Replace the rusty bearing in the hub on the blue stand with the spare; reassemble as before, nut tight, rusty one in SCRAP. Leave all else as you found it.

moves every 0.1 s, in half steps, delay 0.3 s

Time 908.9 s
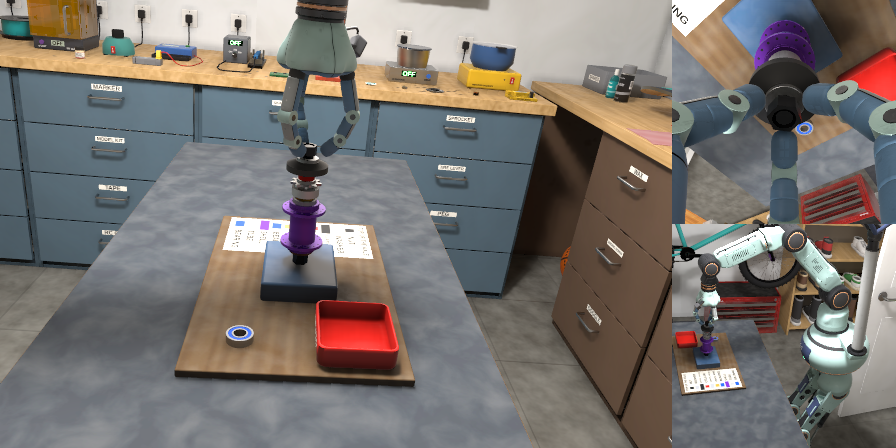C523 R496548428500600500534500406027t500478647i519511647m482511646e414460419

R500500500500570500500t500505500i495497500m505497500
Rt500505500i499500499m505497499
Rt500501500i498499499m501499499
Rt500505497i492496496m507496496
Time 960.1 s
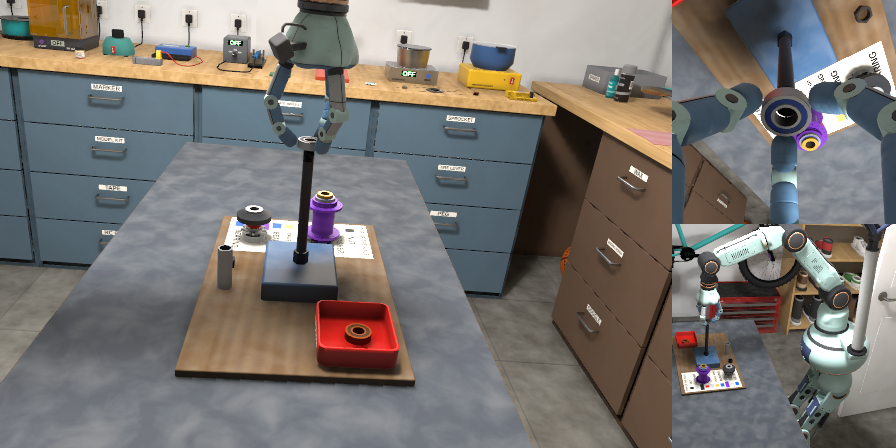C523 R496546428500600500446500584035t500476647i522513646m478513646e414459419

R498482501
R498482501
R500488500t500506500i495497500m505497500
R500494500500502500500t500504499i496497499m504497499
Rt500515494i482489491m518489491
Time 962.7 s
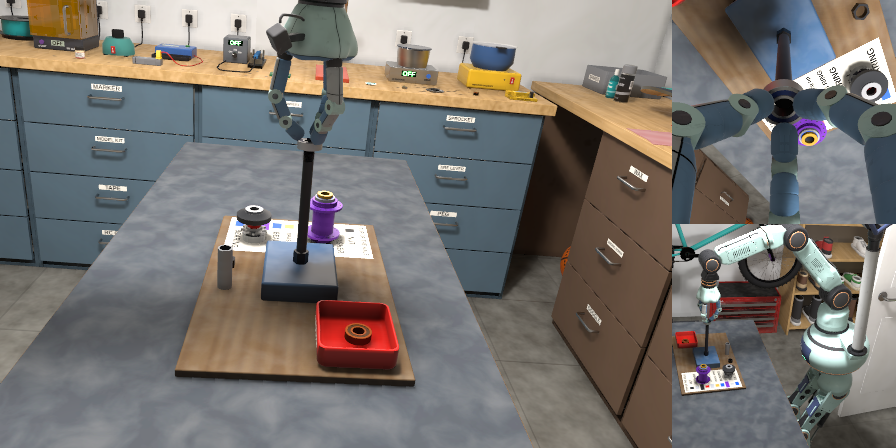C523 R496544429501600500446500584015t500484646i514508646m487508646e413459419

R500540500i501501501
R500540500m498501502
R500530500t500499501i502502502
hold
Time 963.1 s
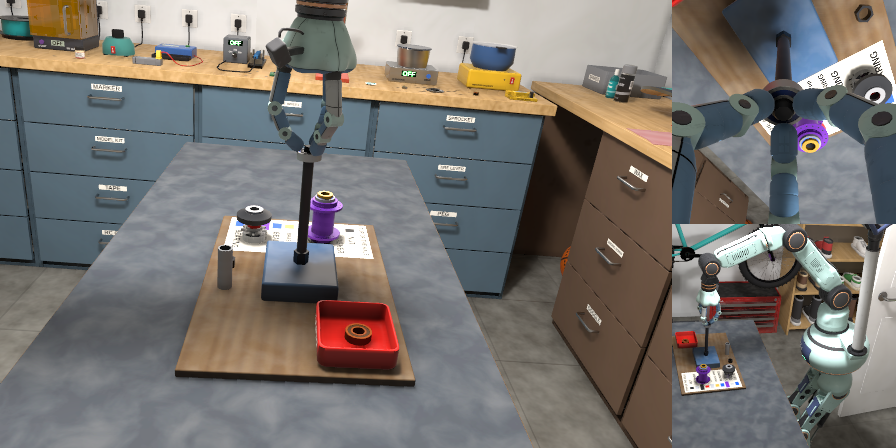C523 R496548428501600500446500584015t500484646i514507646m487508646e414460419

Rm497502502
Ri503503502
R502510499t500495500i506505502m494504502
R502488499t500495501i507505503
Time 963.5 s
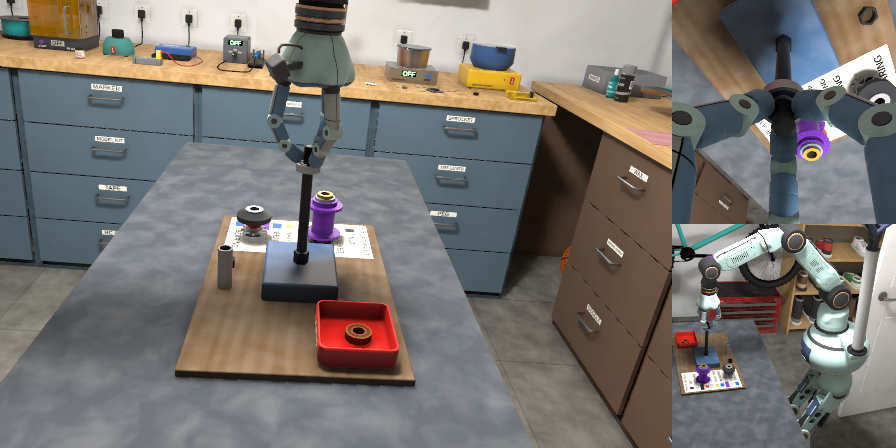C523 R496552428501600500446500584014t500484646i513507645m487507646e415460419

R499462498t500494501i507505503m493504503
R489448496t500499500i503501501m497501501
R476454491t500496499i503501499m497502499
R448474481m498501498
R421498472t500497500i502501499
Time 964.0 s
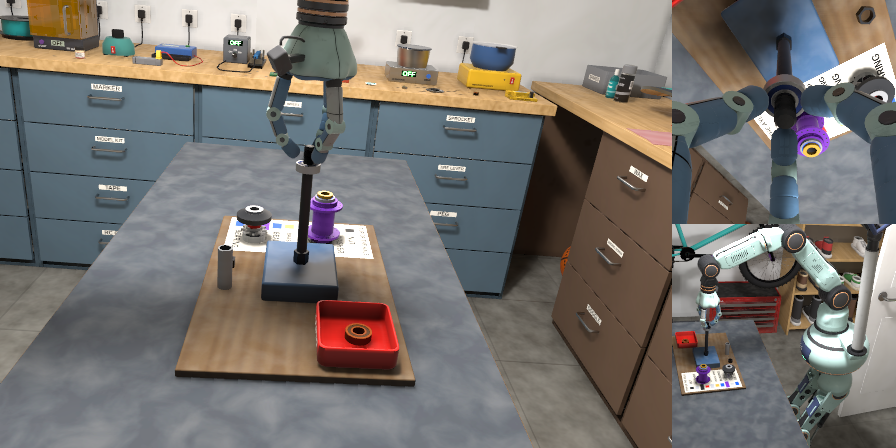C523 R496550428500600500446500584024t500480647i517511647m483510647e414460419

R410520467
R414540469
R438568477
R463592488
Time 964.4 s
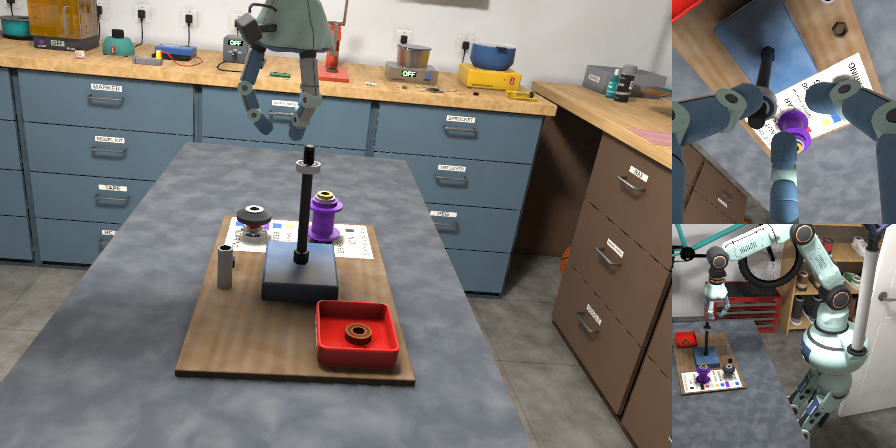C523 R488542425500600500446500584031t500477646i520512647m480512647e404451417

R485606496500498503500
R496604498
R500584500
R498558501
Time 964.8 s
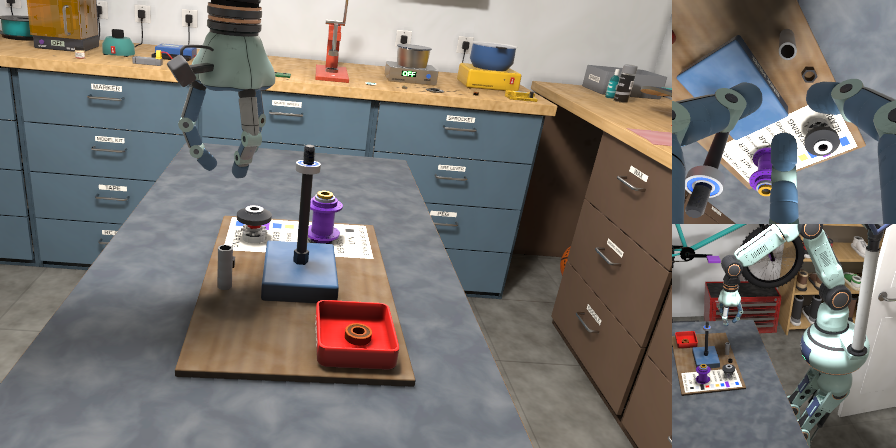C523 R473553420501600500446500584032t500476647i521512647m479512646e399448415

R498530501
R500512500
hold
hold
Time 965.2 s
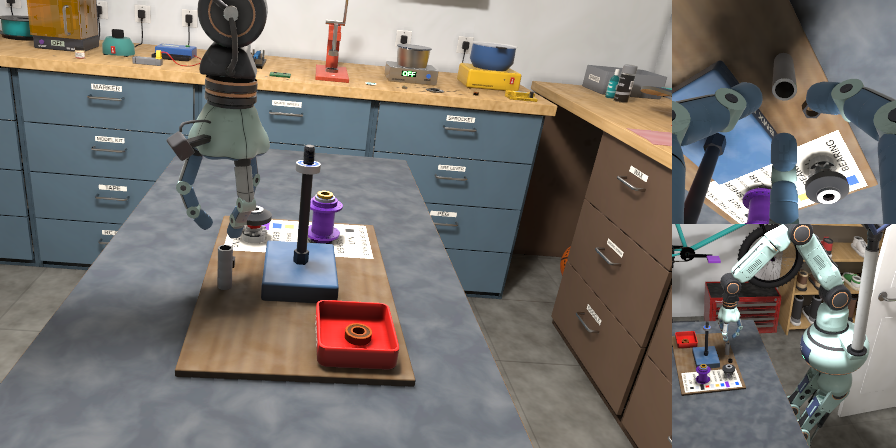C523 R472574419499600500446500584032t500476647i521512647m479512646e408454415

hold
R498516501
R500532503
R501536502
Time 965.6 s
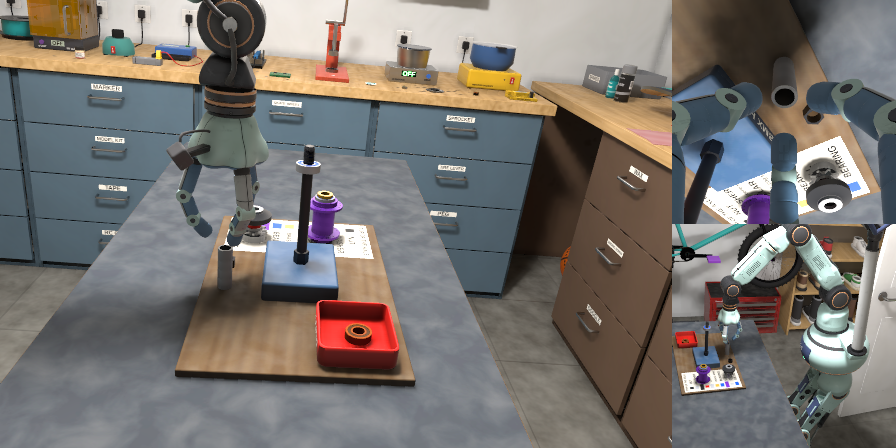C523 R472576419500600500446500584032t500476647i521512647m479512646e408455416

R500530500t500505500i495497500m504498500
R500516500
R500506500t500506500m504498500
Rt500506500i495497500m504498500
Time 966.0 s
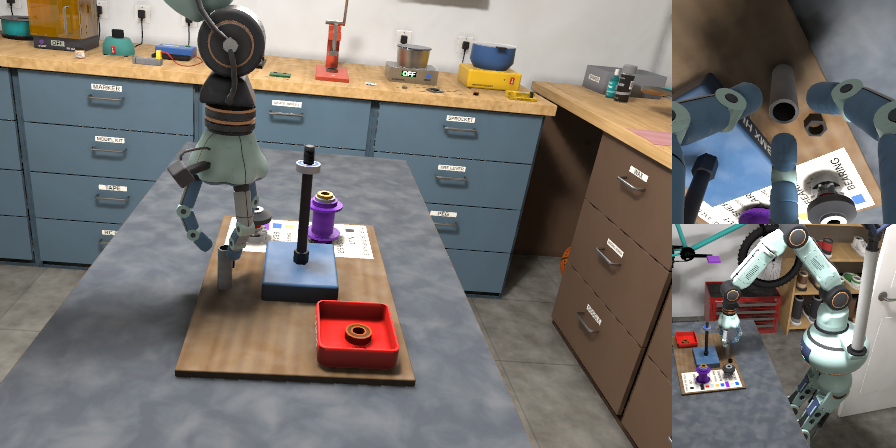C523 R472582420499600500446500584032t500476647i521512647m479512646e411457416

R500500500t500505500i495497500m504498500
Rt500505500i495497500m504498500
Rt500506500i495497500m504497500
R500496500t500504498i495497497m504497498
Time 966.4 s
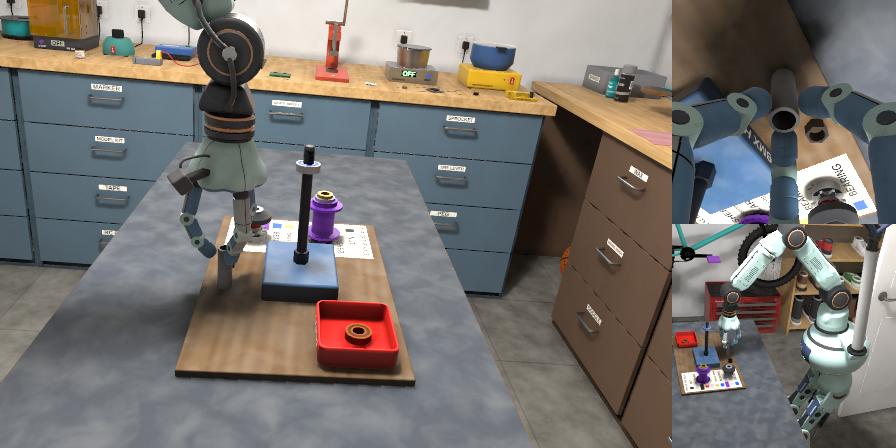C523 R472583420500600500446500584021t500483647i516509647m483510646e412458416

R500482500t500508495i489493493m510494494
R500464500t500512492i483490488m516490489
R500438500t500513493m516491490
R500416500i484492490
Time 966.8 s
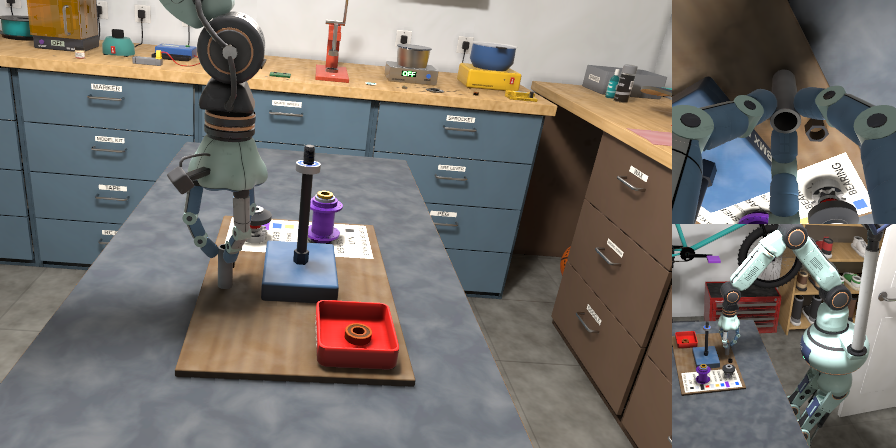C523 R472583420499600500446500584015t500486647i513508648m485509647e412458416

R500402500t500512494
R500396500500500500500i484493491
R503396500
R503396500
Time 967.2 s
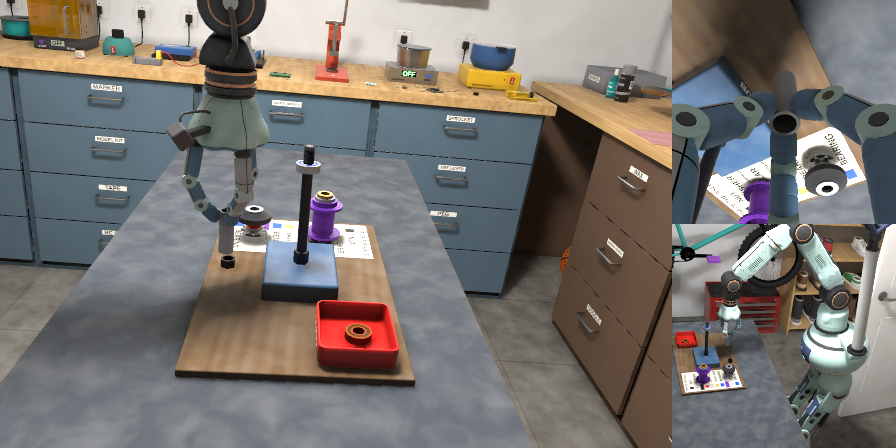C523 R472571420500600500446500584013t500487646i513506646m486508646e405452415

R510402503
R520408507
R544430515
R567454522
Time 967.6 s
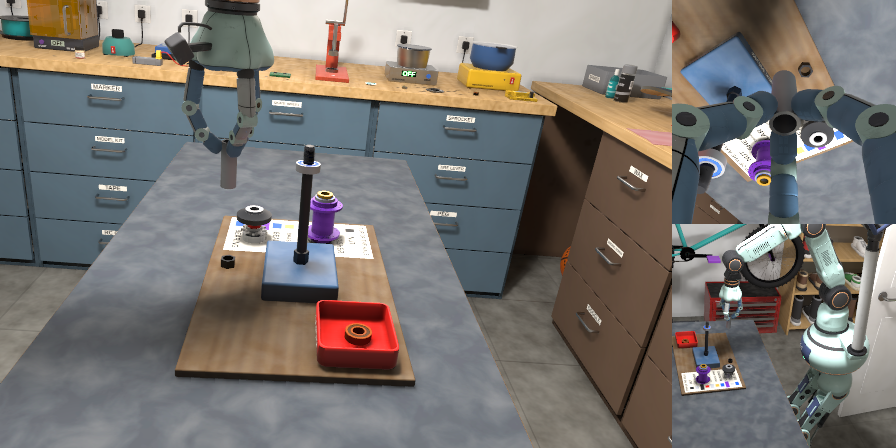C523 R472545420500600500446500584013t500487646i512507646m486508646e395446415

R583482527
R586498531
R569504525
R545504516
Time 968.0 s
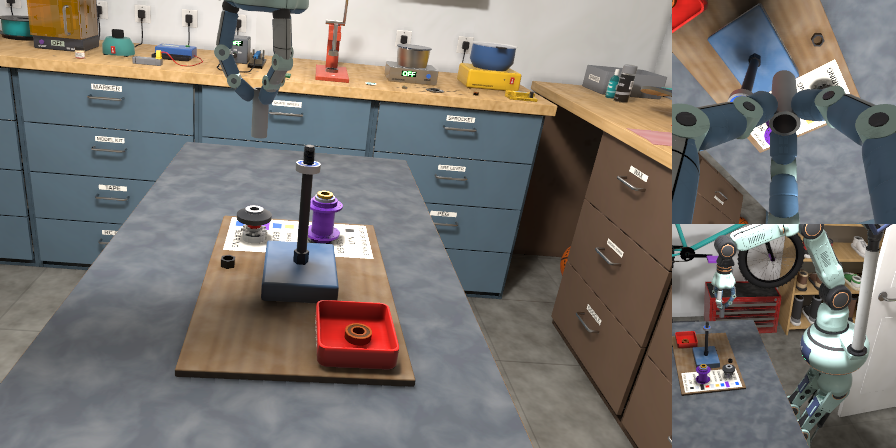C523 R483531423500600500446500584013t500487646i512507646m486508646e397447416

R523502508
hold
R503500500
hold
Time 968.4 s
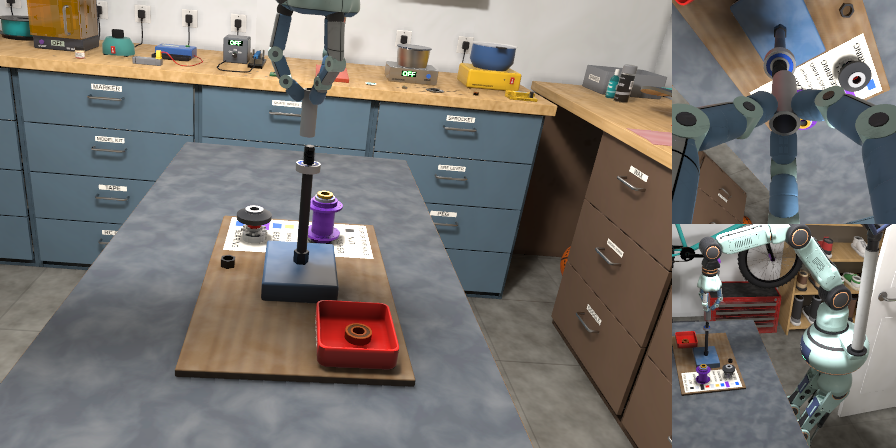C523 R495532428499600500446500584013t500487646i512507646m486508646e410456419

hold
hold
R499508498
R499516498
R499518498
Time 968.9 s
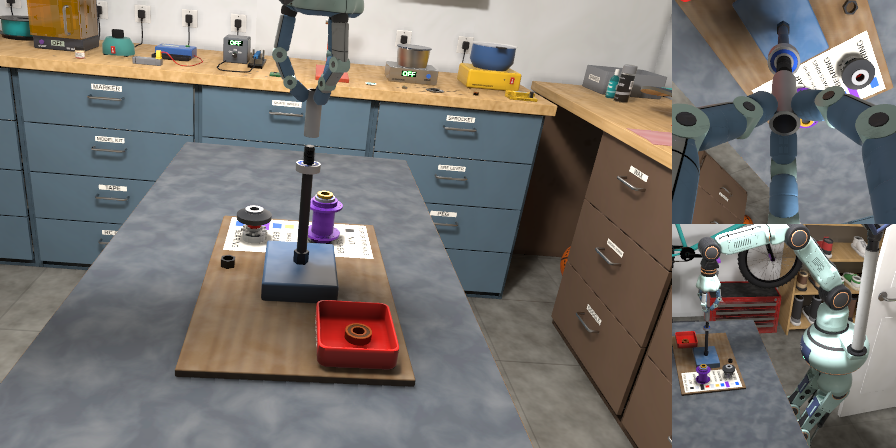C523 R496532428500600500446500584013t500487646i512507646m486508646e411457419

R499516498
R500516500
R500518500
R500520500
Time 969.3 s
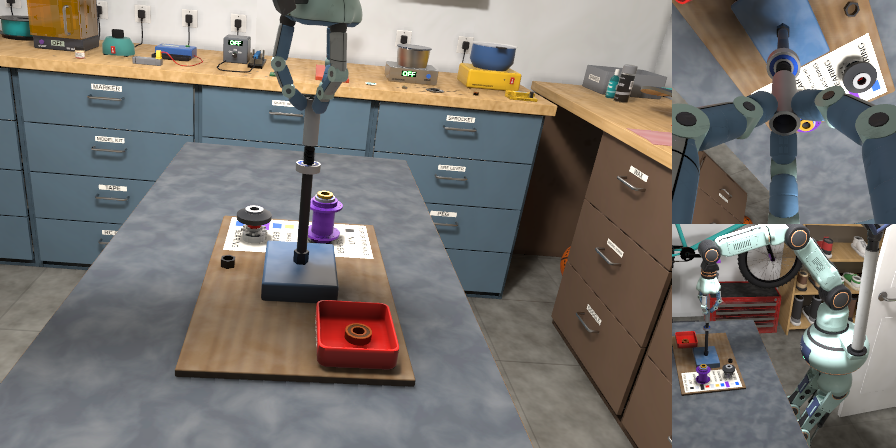C523 R496535428500600500446500584013t500487646i512507646m486508646e411457419

R500522500
R500514500
Ri484494491m517492491
hold
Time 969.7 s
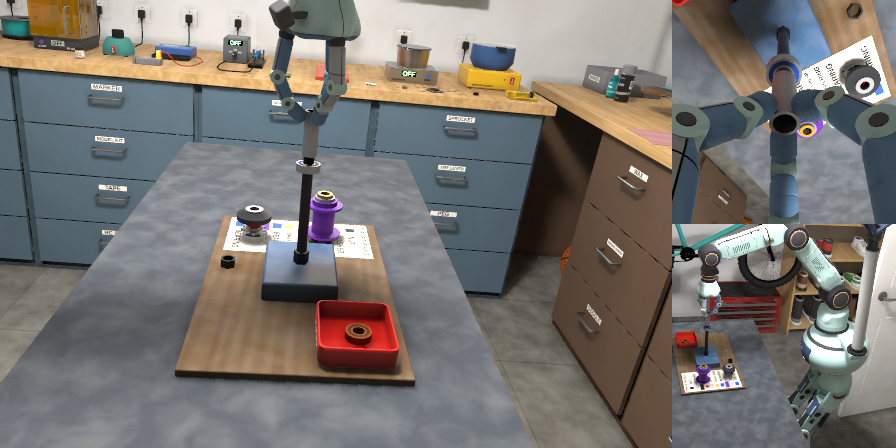C523 R496539428500600500446500584013t500487646i512507646m486508646e412458419

hold
R500510500t500520489i474487482m526486482
R500520500t500530479i463480467m537479467
R500526500t500531477i461479463m539478463
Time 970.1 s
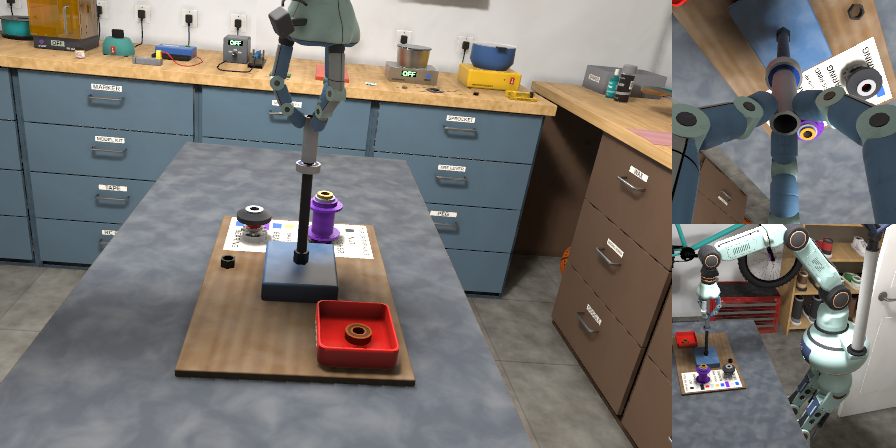C523 R496540428500600500446500584013t500487646i512507646m486508646e412458419

R498536501
R500554503t500529479i460483464
R498568504t500528479i460483463m536475465
R494578505t500526481i465492470m533473467
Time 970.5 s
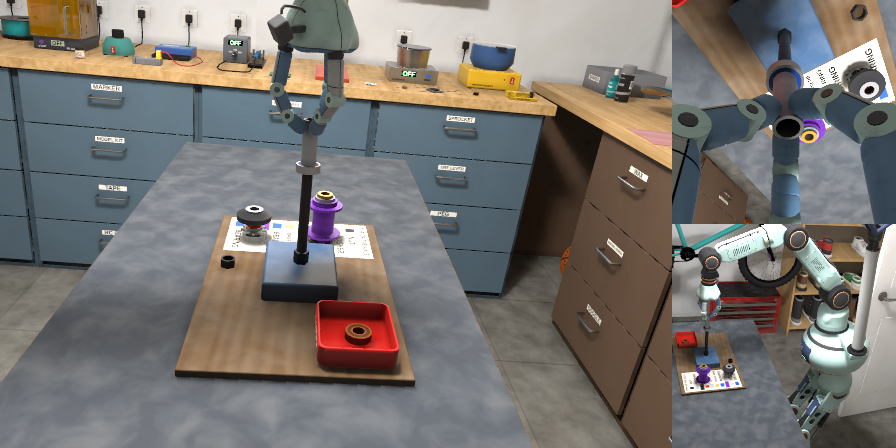C523 R496542428501600500446500584010t500490644i513503645m487510645e413458419

R491574502i467495474m528480473
R491570504i467496474m525484476
R491568504
R486574505
